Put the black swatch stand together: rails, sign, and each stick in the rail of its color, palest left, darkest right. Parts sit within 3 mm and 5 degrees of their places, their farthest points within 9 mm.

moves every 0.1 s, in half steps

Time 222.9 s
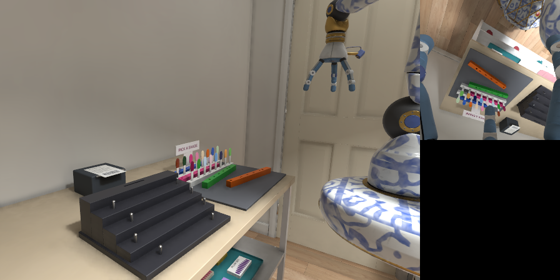C510 R607492475501600499444500417142t500418647i571541647m429541647e627427397

hold
R496496500500502500500t500506500i495497500m505497500
R489490498500504500500t500512500i490494500m510494500
R467494498501514502500t500511500i490494500m510494500
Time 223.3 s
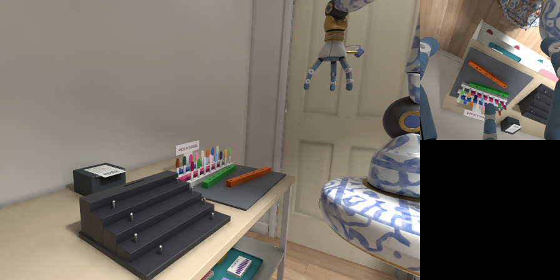C510 R605491475501600500442500419130t500427647i563537647m437537647e626427397

R440508499501526504500t500509499i491495499m509495499
R414526498501536504500t500506500i491495500m509495500
R395542495500544504500t500505500i490495500m510495500
R386552494500548506500t500506500i490494500m510494500
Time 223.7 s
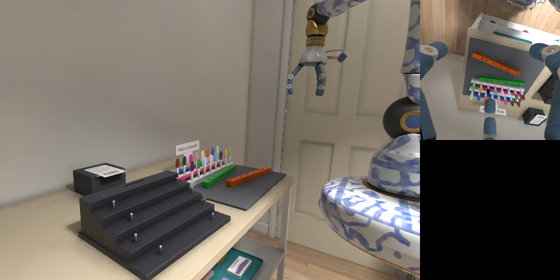C510 R586497475498600501422499438108t500435647i552530647m448530647e621427400

R385558495501550508500t500507500i490494500m510494500
R386560494501550508500t500508500i490494500m510494500
R386560494501548508500t500508500i490494500m510494500
R386562494499548509500t500508500i490494500m510494500
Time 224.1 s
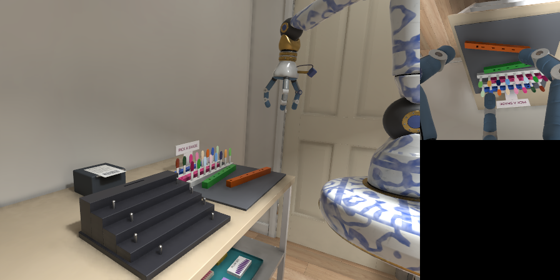C510 R562510475495600503405496469084t500445647i541523647m459523647e610428406

R387564496499548509500t500508500i490494500m510494500
R387564496499548509500t500509500i489494500m511494500
R389566495499548509500t500510500i490494500m510494500
R389568495499548509500t500512500i495497500m505497500
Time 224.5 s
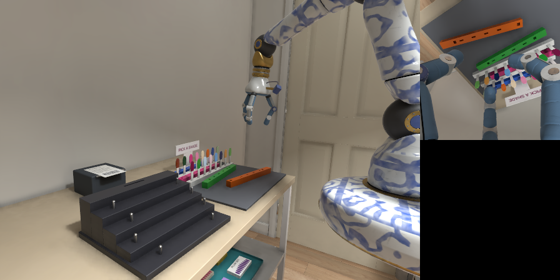C510 R539524475491600504400491504058t500456647i529517647m471517647e594432412

R391568494497546510500t500512500i496498500m504498500
R393572495497544510500t500512500i498499500
R395576495497544510500t500504499i492496498m508496498
R409580496499538509500t500511496i482489493m518489493e419552507
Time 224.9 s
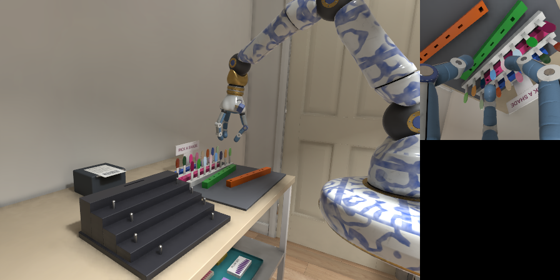C510 R516539475488599506408487536042t500467646i524514646m476514646e576441417

R428582497498530507500t500502499i498499499m502499499
R454568498500520504500t500510498i493496497m507496497
R481550501t500498502i510506503m490506503
R496528501
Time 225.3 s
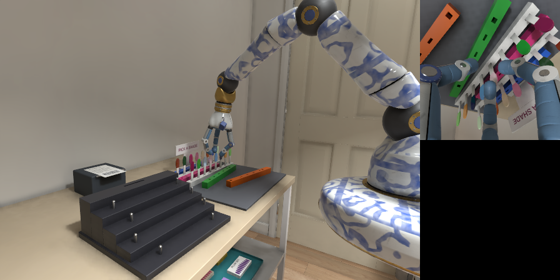C510 R508553475487599507413485547033t500473645i520512645m480512645e565450418

hold
hold
hold
R500502500
R501512502
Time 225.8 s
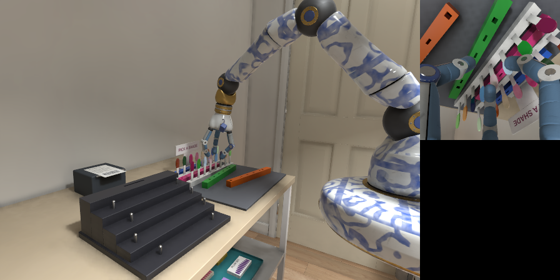C510 R508553475487599508413485547043t500471646i526515646m474515646e565450419

R502526506
R504546509
R504562511
R505564509
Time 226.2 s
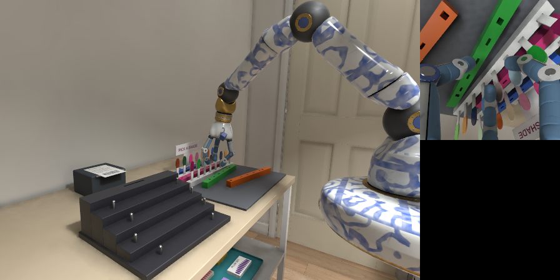C510 R509562477487599507413485546043t500470646i526515646m474515646e562454422

R503558503
R501544502501502502500
R499532503
R500516500
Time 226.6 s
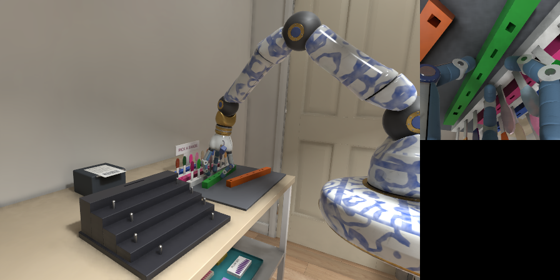C510 R509572477486599508413484547043t500470646i526515646m474515646e559458425

hold
hold
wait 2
Rt500508503i493496502m507496502
Rt500509503
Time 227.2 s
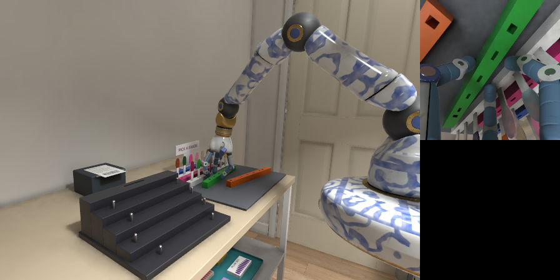C510 R509573477486599508413484547042t500472647i525515647m475515647e559459425

Rt500511501i493496501m507496501
R500500500t500514499i491494499m509495499
Rt500516497i490493498m510493498
Rt500518495i491492497m510492497
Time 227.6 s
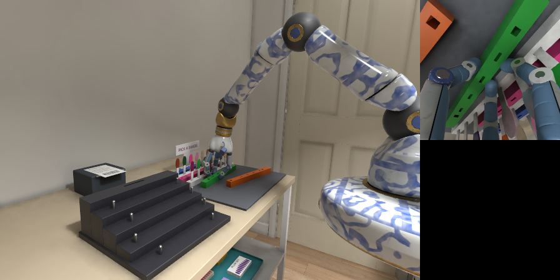C510 R509573477486599508413484547028t500479651i518513649m482513649e559458425

Rt500518493i493491497m507491497
Ri495491497m505491497
Rt500517494i496490498m503491498
Ri497490498
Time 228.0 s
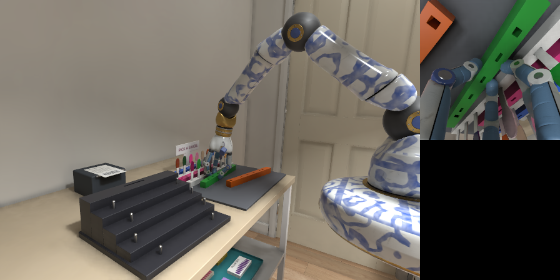C510 R509573477486599508413484547026t500481651i517514649m483513649e559459425

hold
hold
R498488501
R498470501
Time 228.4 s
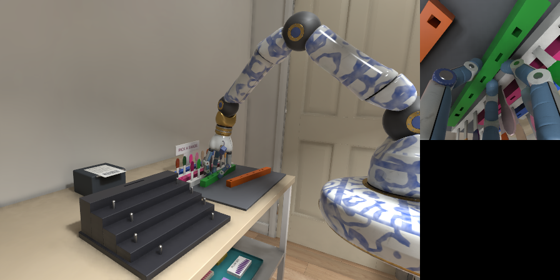C510 R509571477486599508413484547027t500481651i518514649m483514649e560458425

R500442500
R502418499500498500500
R500398494500492500500
R499394485501486497500
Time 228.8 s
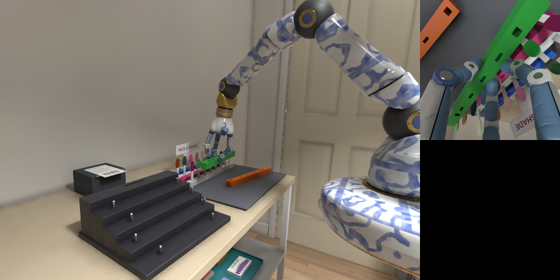C510 R509553476486599507412484544026t500481651i518514649m483514649e565451421

R498412467502470495500e528464466
R494438451504456494500
R493462441506446493500
R494476438506444493500
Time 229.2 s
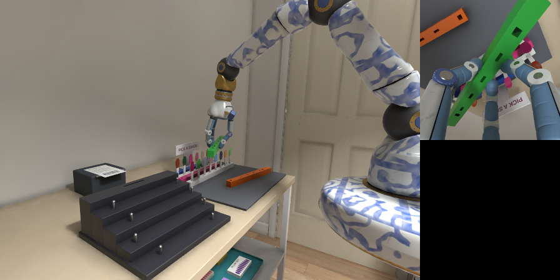C510 R508541466488599506402487513026t500481651i518514649m483514649e571444415

R493486436505442492500
R491492437505442492500
R491498437504442494500
R491500437502442495500
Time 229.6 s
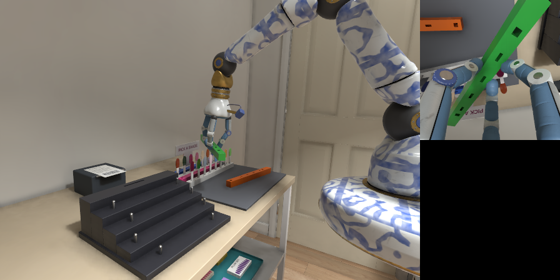C510 R505540452490599504405492470026t500481651i518514649m483514649e573442411

R493500436502442495500
R493504436502444495500
R493504436502444495500
R491504437502442495500
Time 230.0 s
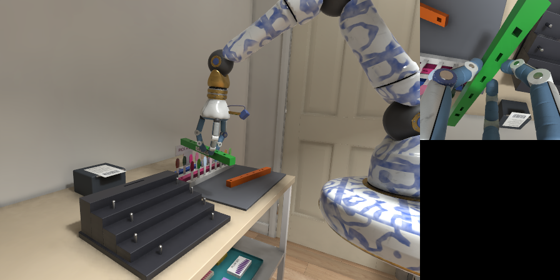C510 R503541439493600503425496434026t500481651i518514649m483514649e574441408

R492506439502442495500
R494508438501442497500
R493508436501442497500
R493508436500442496500
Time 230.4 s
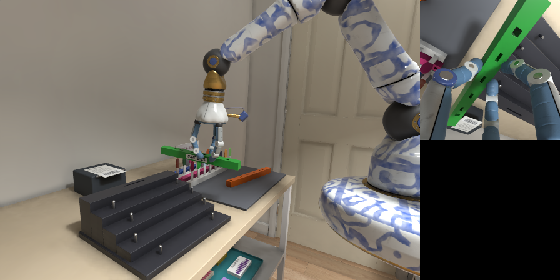C510 R501543426495600501460499408026t500481651i518514649m483514649e573441407

R493510436500444496500
R493512436499444498500
R493512436499442498500
R492512439499442498500
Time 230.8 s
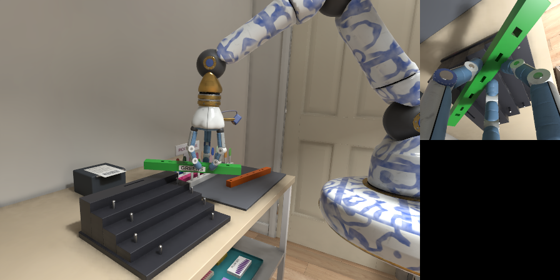C510 R499545412498600499501499400026t500481651i518514649m483514649e571442405

R491514437499442498500e484510487
R493514436497442499500e484512485
R493516436497442499500
R492518439497444499500
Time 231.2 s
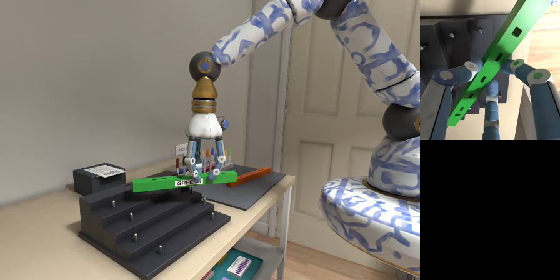C510 R497549399500600498543498410026t500481651i518514649m483514649e568444403

R492522439497444499500
R494526438497444499500
R493534441496446500500
R493544447496452501500
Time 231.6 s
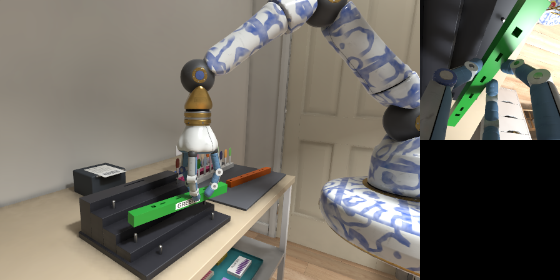C510 R495556386503600496575495434026t500481651i518514649m483514649e562449401

R495542465498468501500
R499532485
R501518497
R500506500498500501500
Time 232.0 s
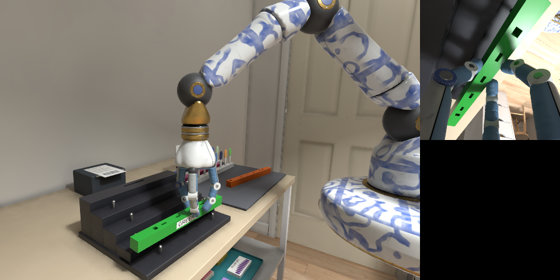C510 R494562383503600496581495442026t500481651i518514649m483514649e558453401

hold
hold
R501486502
R503476503501500502500
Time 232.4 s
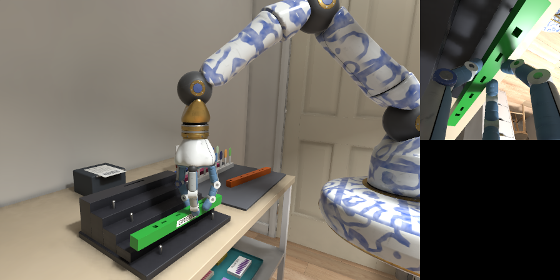C510 R494560383503600495581495442026t500481651i518514649m483514649e558452401

R507470506503500503500
R508476510503500503500
R509502512503500503500
R511530511503500503500
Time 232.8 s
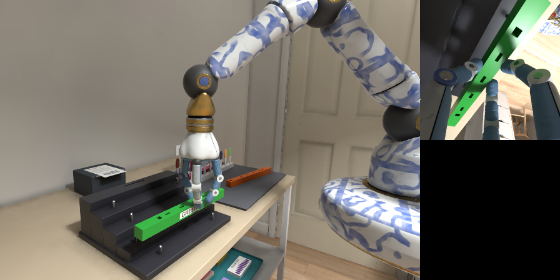C510 R496559385501600498581498442026t500481651i518514649m483514649e561449401

R507538508
R503530503
R501516502
hold
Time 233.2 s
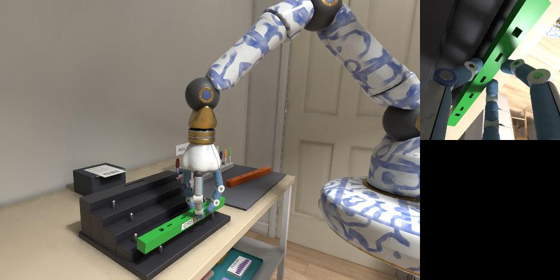C510 R497564386500600499581499442026t500481651i518514649m483514649e559451401

hold
hold
R500502500
R500506500
R499510498
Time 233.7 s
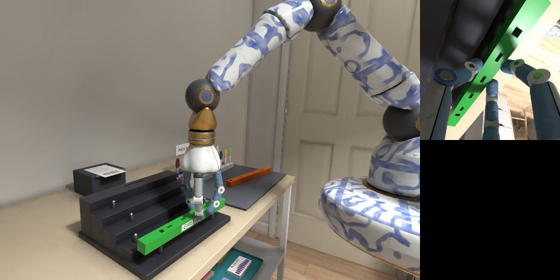C510 R497565386500600499581499442026t500481651i518514649m483514649e559451401

R499510498
R502508499
R502508499
R500510500
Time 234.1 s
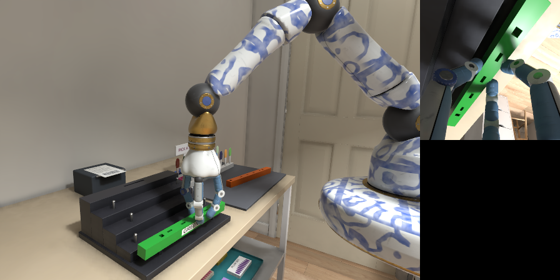C510 R497567386500600499581499442026t500481651i517514649m483514649e558452401

R498510501
R500510500
R500510500
R500508500
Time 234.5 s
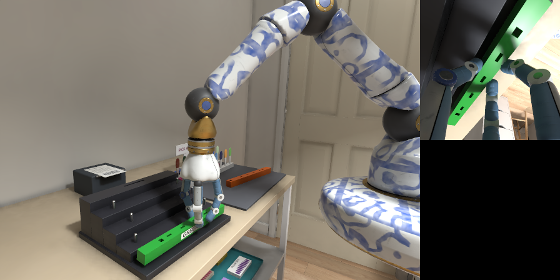C510 R497569386500600499581499442026t500481651i517514649m483514649e557454401

R502506499
R502502499
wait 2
Rt500509497i498495499m502495499
Rt500501500i500499500m500499500
Rt500499500i501500500m499500500
R500498500t500499500i502501500m498501500
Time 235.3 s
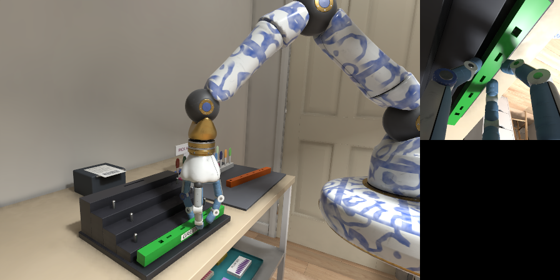C510 R497570386500600499581499442028t500479652i518514650m483514650e557454401

R500490500t500498499
R500480500t500497499i503501499m497501499
R502476495t500493497i506501498m495502498
R503480486t500492497i508502498m492502498
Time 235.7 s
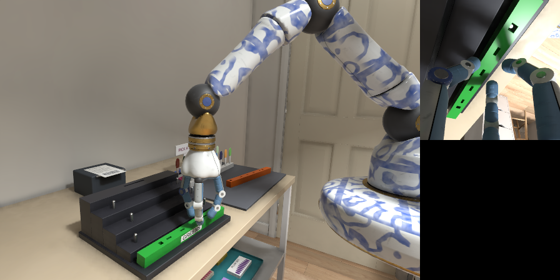C510 R497567385500600498581499442034t500476650i521515649m480515649e558452401

R508488471t500492497i509503498m491503498
R511498462t500496498i505501499m495501499
R509508469t500499499i501499500m499499500
R504518483t500501499i498498500m501498500
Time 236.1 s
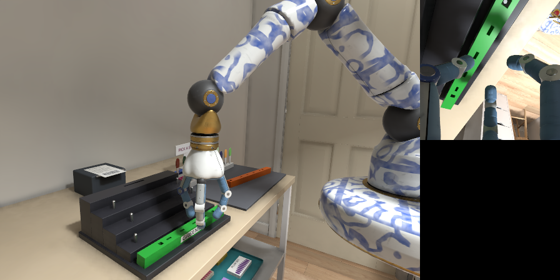C510 R498566379500600499581499442048t500469647i528517647m473517647e559451398

R500522496
R500520500
R500512500
hold
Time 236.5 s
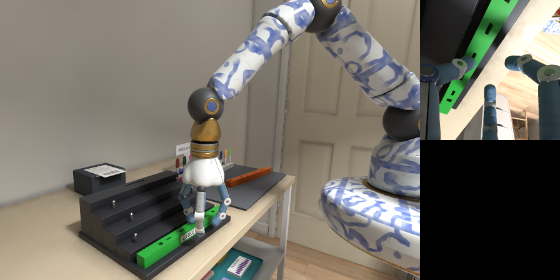C510 R498569378500600499581499442044t500470646i526515647m474515647e557453397

hold
R503492501500502500500t500493501i505503500m495503500
R504478505500506500500t500486501i510505500m490505500
R507462523502524499500t500482500i514508499m486508499
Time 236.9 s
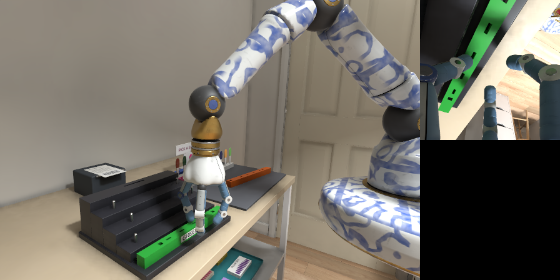C510 R499567379499600499580500440054t500464647i530517647m470517647e559452397

R512456543504544499500t500483500i516509500m484509500e532470499
R515460556504558499500t500484500i517510500m484510500e533468498
R517468562504564500500t500487500i514508500m487508500e532472499
R518476564504566500500
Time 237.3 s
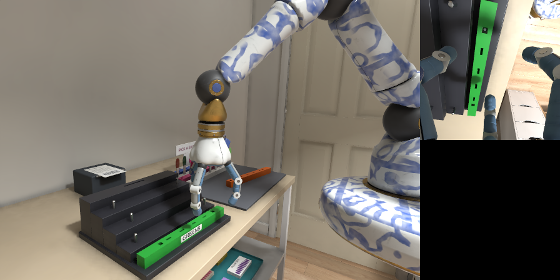C510 R502559389499600502552502414096t500443647i548528647m452528647e565445397

R518480564505566502500
R518482564505566502500
R518484566505566502500
R518486566505566502500m499500500
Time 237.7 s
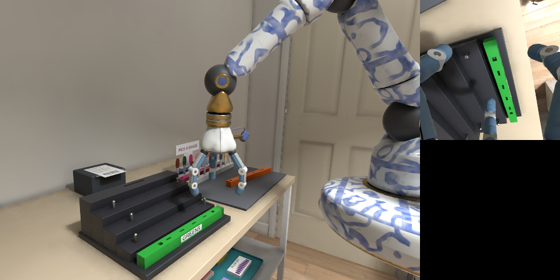C510 R506555403499600506505506400104t500440647i552530647m448530647e571442398

R518486564506566504500
R516486565505566507500
R518488564505566507500
R518488564504566505500
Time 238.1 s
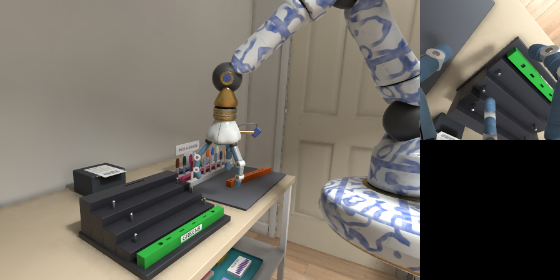C510 R511553417499600509457508410105t500440647i552530647m448530647e574439398

R518488564505564507500
R518488564505564509500
R518490564505566509500
R516490565504566509500e503500497
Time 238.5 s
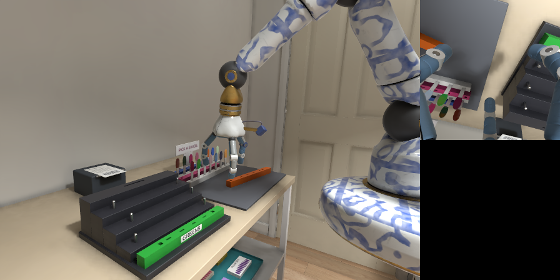C510 R515550430499599514420507441105t500440647i552530647m448530647e576438399

R516490565504566509500
R518490564504566509500
R518490564504564511500
R518490564504564511500
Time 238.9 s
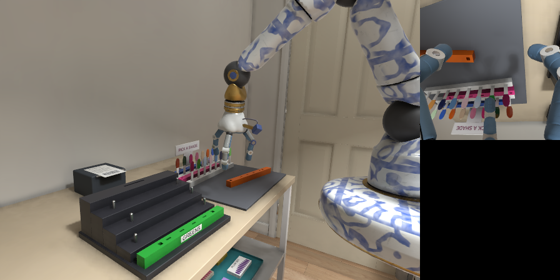C510 R519548444498599517401501485105t500440647i552530647m448530647e577438400

R518490564505566513500
R518492566505566513500
R518492564505564513500
R518492564503564514500
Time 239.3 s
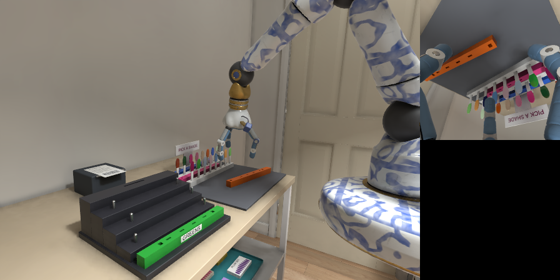C510 R524546457498598521406491533105t500440647i552530647m448530647e576439401

R518492564504564516500
R518492566504564516500
R518492564504564516500
R518492564505564518500e480512503
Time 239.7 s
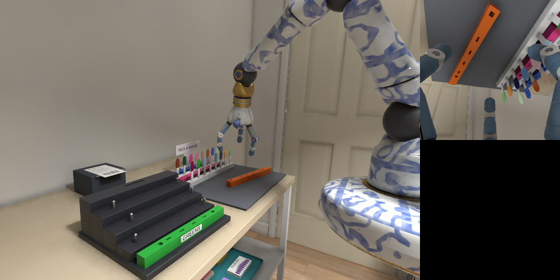C510 R528545471498597525433481571105t500440647i552530647m448530647e574440403

R518494564505564518500
R518494564505562518500
R516494565503562520500
R518494564503564520500
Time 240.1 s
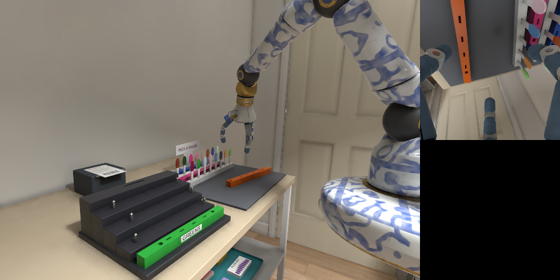C510 R532543484498596529475472593105t500440647i552530647m448530647e570443405

R518496564503564520500
R518498564503562520500
R518500566504562522500
R518504564504562522500
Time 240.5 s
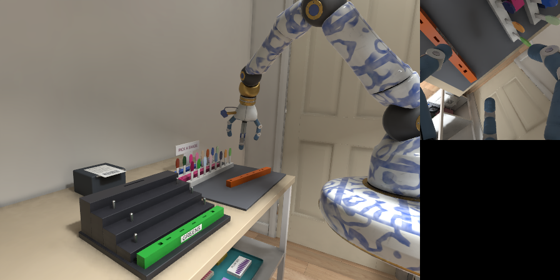C510 R536543498498595532524469592105t500440647i552530647m448530647e565447410

R517506562504558522500
R513514546503544518500
R509518529502528512500
R504512511502514506500
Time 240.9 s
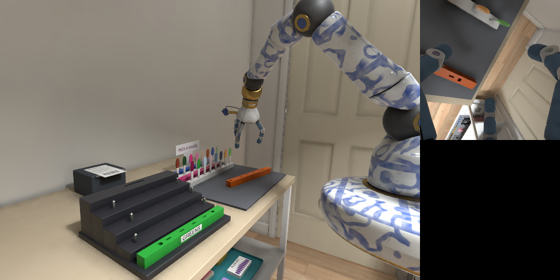C510 R539545508497594535557472577105t500440647i552530647m448530647e562452415

hold
R500498500500500500500
hold
R500500500
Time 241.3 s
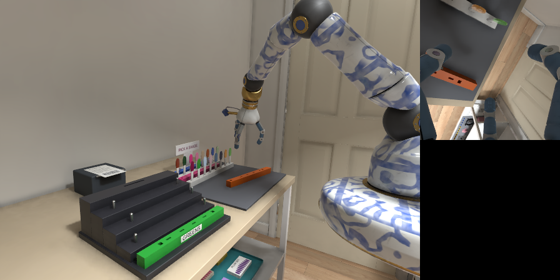C510 R540546508498593536559472576105t500440647i552530647m448530647e561452415

hold
B505500500
B514499500
B524498501
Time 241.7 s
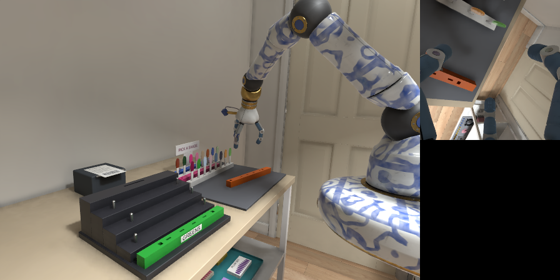C510 R538545509497593536559472576105t500440647i552530647m448530647e559452416

B532497501
B536497501
B537497500
B535497501
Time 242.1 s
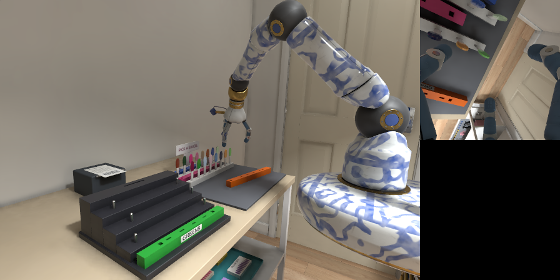C510 R526546518497593536558472576105t500440647i552530647m448530647e548452425

B530497501
B522498501
B512499500
hold
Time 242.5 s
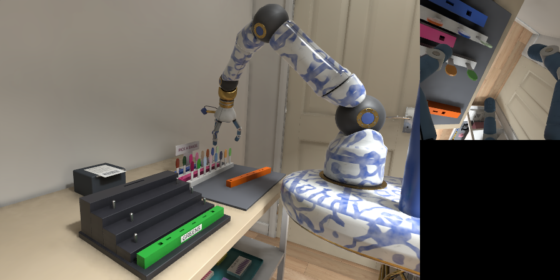C510 R518546525498593536558472577105t500440647i552530647m448530647e540452431

hold
hold
hold
R500508500
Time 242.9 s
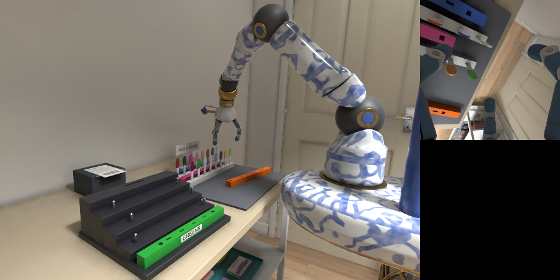C510 R518546524497593536558472577105t500440647i552530647m448530647e540452431

R499518498
R497534499
R497544497
R499540496
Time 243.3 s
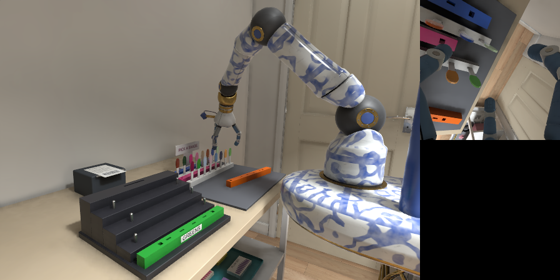C510 R518552524498593536558472576105t500440647i552530647m448530647e539454433

R499526498
R500512500
hold
hold
hold
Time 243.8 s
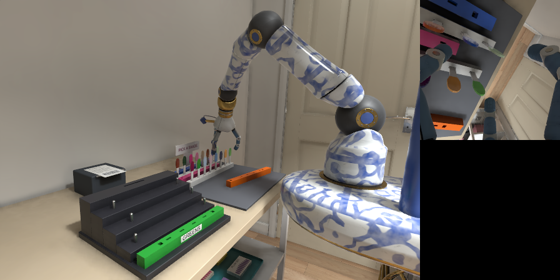C510 R518556524497593536558472576105t500440647i552530647m448530647e538456434

R502512499
R506528498
R507542497
R507548495
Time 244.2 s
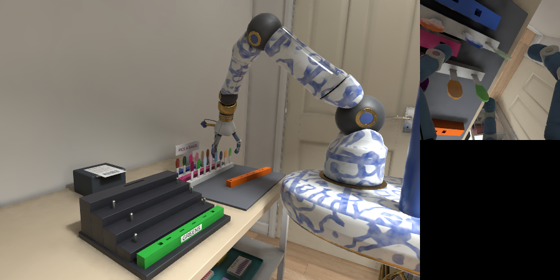C510 R519561524497593536558472577105t500440647i552530647m448530647e537457435

R504542499500502500500
R502530499
R500514500500500500500
hold
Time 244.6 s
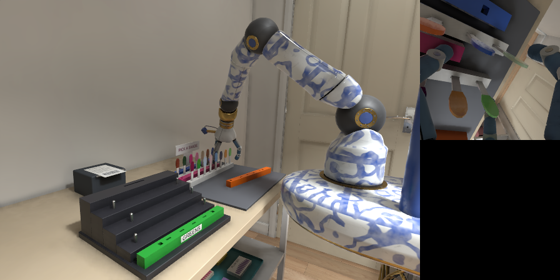C510 R519567523497594535559473576104t500441646i552530647m448530647e536459438

hold
hold
Rt500498500
R501506504
